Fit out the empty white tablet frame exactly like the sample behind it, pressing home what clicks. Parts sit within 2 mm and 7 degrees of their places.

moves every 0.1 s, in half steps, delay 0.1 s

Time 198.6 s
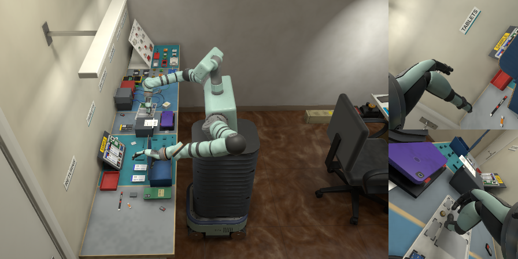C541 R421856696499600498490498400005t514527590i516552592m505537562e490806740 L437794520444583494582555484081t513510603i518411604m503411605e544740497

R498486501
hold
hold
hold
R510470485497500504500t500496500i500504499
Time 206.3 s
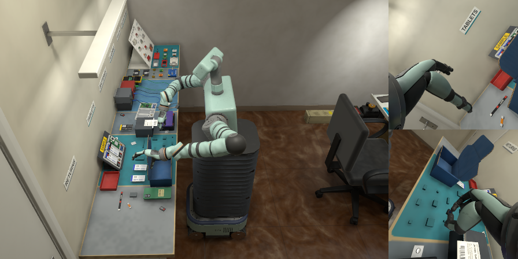C541 R449839638500600500458500409002t515528590i516548592m506538553e477813725 L437794520444583494582555484081t513510603i518411604m503411605e544740497

R464484599502536499500
R462488598503536501500
R461492596500536500500e551470545
R458494595500536500500e549474537
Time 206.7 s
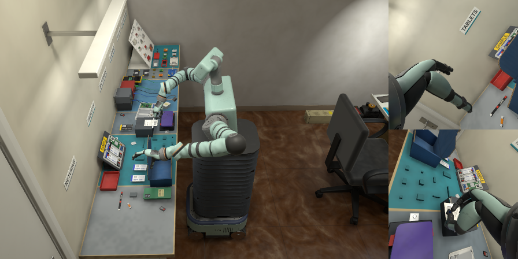C541 R439836662501600499432500426002t515528590i516548592m506538553e491802742 L437794520444583494582555484081t513510603i518411604m503411605e544740497

R455496594500536500500
R454500593500536500500
R453502591500536500500
R453504591501536502500
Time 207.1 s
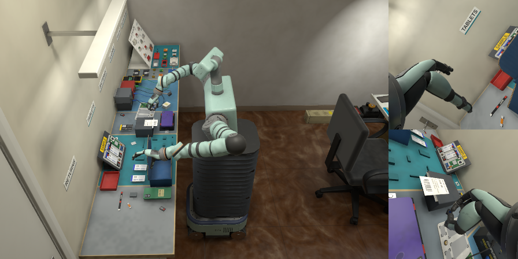C541 R429836683501600498415500448002t515528590i516548592m506538553e500796748 L437794520444583494582555484081t513510603i518411604m503411605e544740497

R453508591501538502500
R454512588500538500500
R453514586500536500500
R455520585500536500500e500516496
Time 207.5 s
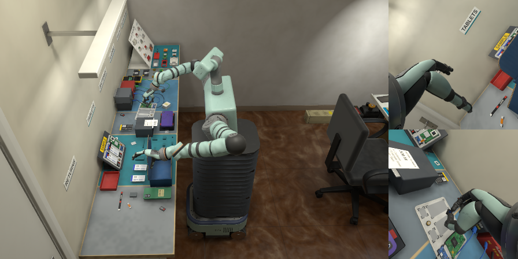C541 R418839703501600497403500474002t515528590i516548592m506538553e503794750 L437794520444583494582555484081t513510603i518411604m503411605e544740497

R456526583502536499500
R458534579502538499500
R462542573500538500500
R470550562501534502500
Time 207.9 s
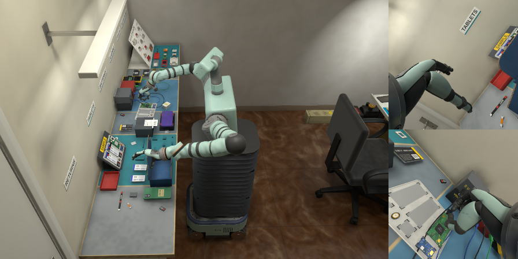C541 R409846721501600497400501502002t515528590i516548592m506538553e501799748 L437794520444583494582555484081t513510603i518411604m503411605e544740497

R480558547503528501500
R491552530502520499500
R498534513500510500500
R501518502
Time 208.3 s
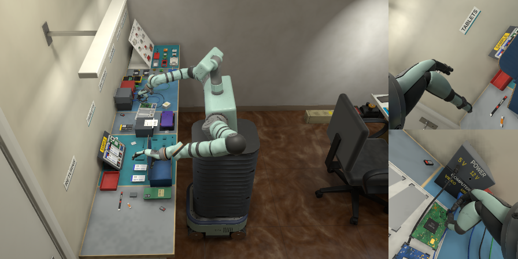C541 R406857728501600497402501517002t515528590i516548592m506538553e500805745 L437794520444583494582555484081t513510603i518411604m503411605e544740497

R502510499
R502506499
R502502499500502500500
hold
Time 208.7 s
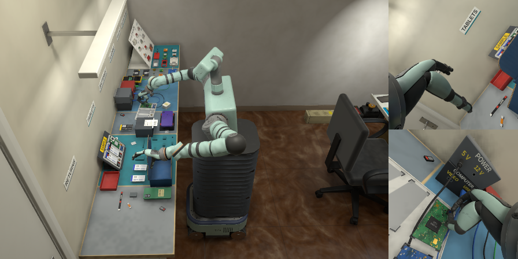C541 R406859728501600497402501518002t515528590i516548592m506538553e500806745 L437794520444583494582555484081t513510603i518411604m503411605e544740497

hold
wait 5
R502498499
R502500499497498499500
R503502501
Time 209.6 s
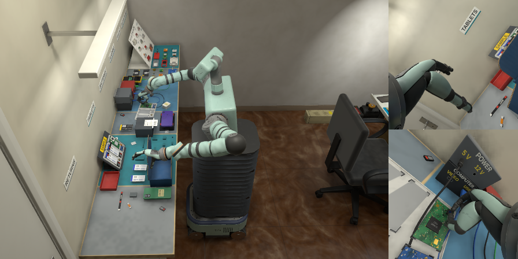C541 R406859728501600496402501518002t515528590i516548592m506538553e500807744 L437794520444583494582555484081t513510603i518411604m503411605e544740497

R503500501
hold
R502498499
hold
hold
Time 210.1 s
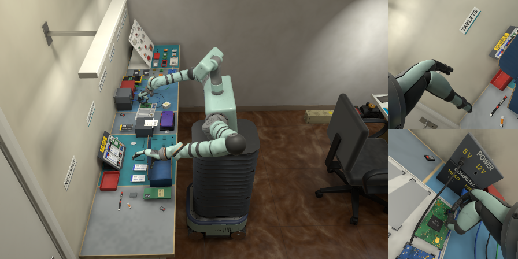C541 R406860728501600496402502518002t515528590i516548592m506538553e500807744 L437794520444583494582555484081t513510603i518411604m503411605e544740497

R503498501i501494497
R501498502t500507497i501493495
R501500502t501508497
R503502501i502492495
R503506501t501509496
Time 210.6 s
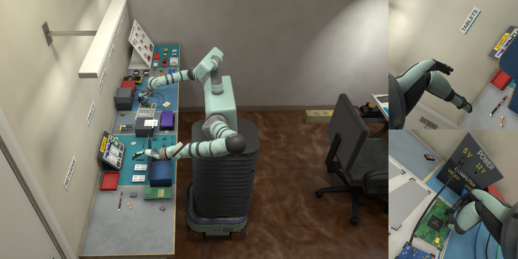C541 R406860728501600496402502518002t515528591i515548591m506538553e500807744 L437794520444583494582555484081t513510603i518411604m503411605e544740497

R500508500
R502510499i501492496
R502514499
R502518499
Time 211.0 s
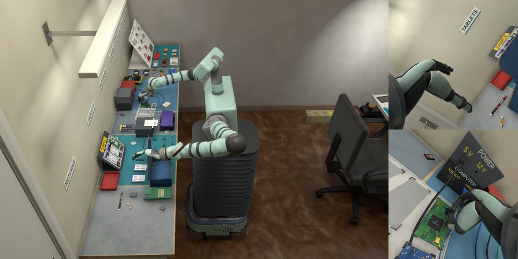C541 R406861728501600496402501518002t515528590i517548591m506538553e499807744 L437794520444583494582555484081t513510603i518411604m503411605e544740497

R502520499
R502522499
R502520499
R503514501
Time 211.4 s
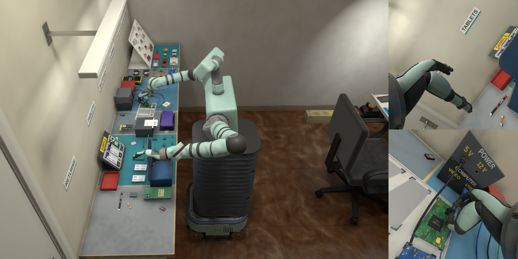C541 R406861728500600496402501518003t515528589i517548590m506538553e499808744 L438794520444582494582555484081t513510603i518411604m503411605e544740497

R503508501
R502502499
R502496499
R502494499
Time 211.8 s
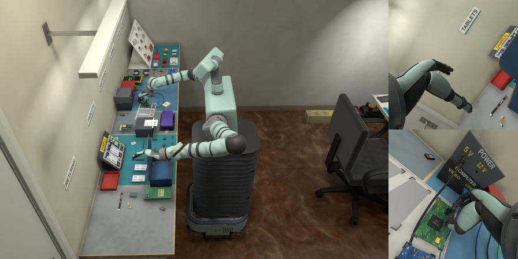C541 R406861728501600496402502518002t515528590i517548591m506538553e499807744 L437794520444583494582555484081t513510603i518411604m503411605e544740497

hold
R502496499
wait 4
R502498499
R502500499
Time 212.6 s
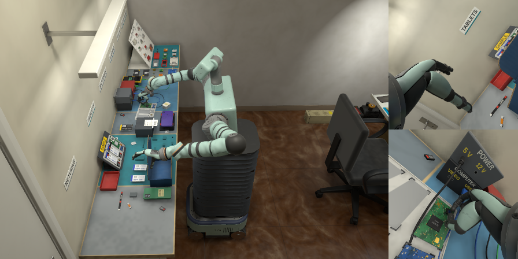C541 R406860728501600496402502518002t515528591i517548592m506538553e500807744 L437793520444583494582555484081t513510603i518411604m503411605e544740497

R502504499
R502510499
R502514499
R502518499
R503522501
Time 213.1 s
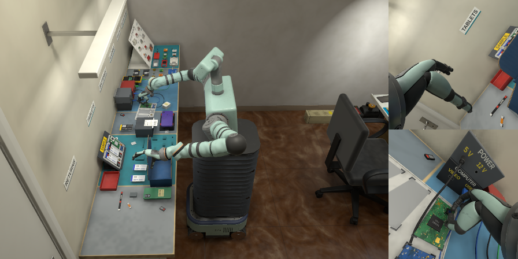C541 R406861728501600496402501518002t515528590i517548591m506538553e499808744 L438793520444582494582555484081t513510603i518411604m503411605e544740497

R503526501
R503530501
R503532501
R503528501
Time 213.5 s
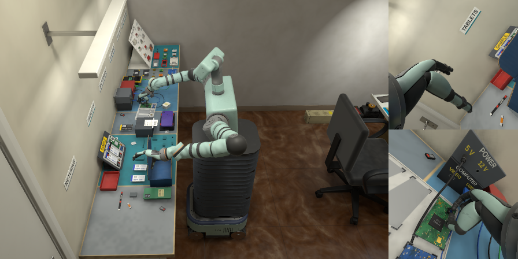C541 R406862728500600496402501518003t514528589i517548590m506538553e499808743 L438794519444582494582555484081t513510603i518411604m503411605e544740497

hold
R503518501
R503508501
R503498501499500498500
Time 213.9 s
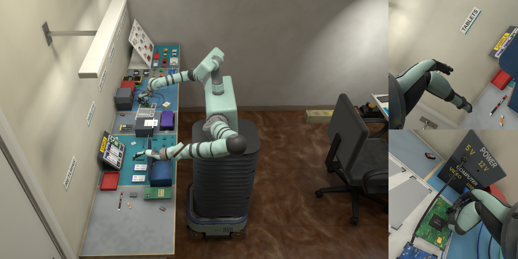C541 R406862728501600496402501518003t514528589i517548590m506538553e499808744 L437794520444583494582555484081t513510603i518411604m503411605e544740497

R503492501
R503490501
R502490499
hold
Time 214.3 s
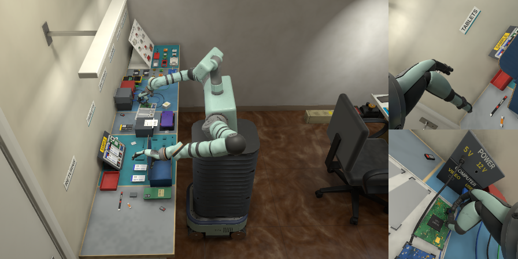C541 R406861728501600495402502518002t514528590i517548592m506538553e500807744 L437794520444583494582555484081t513510603i518411604m503411605e544740497

hold
hold
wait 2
Rt501504498i500496498
R503500501t500499500i500499500
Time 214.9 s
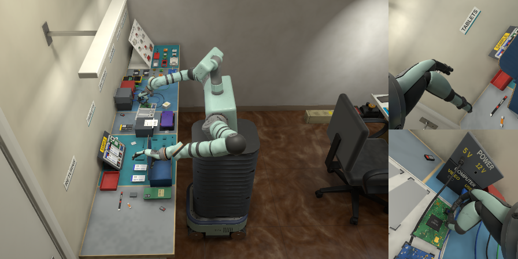C541 R406860728501600495402502518002t514528591i517548592m506538553e500807744 L437793520444583494582555484081t513510603i518411604m503411605e544740497

Ri500501500
Rt500498500i500502500
Rt500497500i500503500
Ri500504500
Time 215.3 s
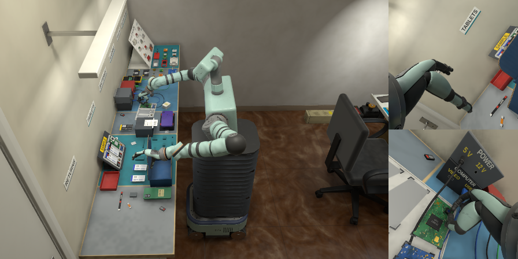C541 R406861728501600495402502518003t514527591i516548592m506538553e500807744 L437794520444583494582555484081t513510603i518411604m503411605e544740497

R500492500t500499500
R500488500i500503500
R501482502m500500501
R503476505i499500500m500499504
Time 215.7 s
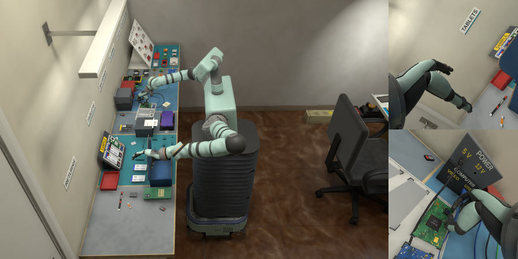C541 R406859728501600495402502518007t514526591i516552592m506538553e500806745 L437794520444583494582555484081t513510603i518411604m503411605e544740497

R504472507t500501500m500498506
R504472507i499500500m500499506
R503478505m500500505
R502486504
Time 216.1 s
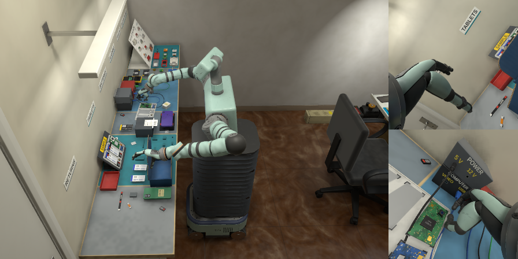C541 R406854730501600495402502518006t514526591i515552592m506536559e500803746 L437793520444583494582555484081t513510603i518411604m503411605e544740497

hold
Rm500500501
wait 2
Rt500504500i500495500
hold
